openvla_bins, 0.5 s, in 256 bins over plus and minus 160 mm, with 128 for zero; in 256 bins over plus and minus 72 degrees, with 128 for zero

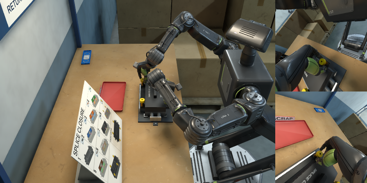R 27 -69 1518, 1 78 63, -48 -54 68, 17, tips 15 25 124, 15 69 125, 7 43 73, -10 40 66, -21 39 60. L 154 41 1380, 2 78 62, -53 53 -66, 17, tips 14 -25 124, 15 -69 125, 7 -43 73, -10 -40 65, -22 -40 57. Base. Camera 996, -2 -78 -63

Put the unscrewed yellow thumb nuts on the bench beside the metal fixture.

129 128 128 129 136 134 45 128 128 128 128 128 128 128 128 128 128 128 128 128 128 128 129 128 128 129 136 134 44 128 128 128 128 128 128 128 128 128 128 128 128 129 128 129 128 128 128
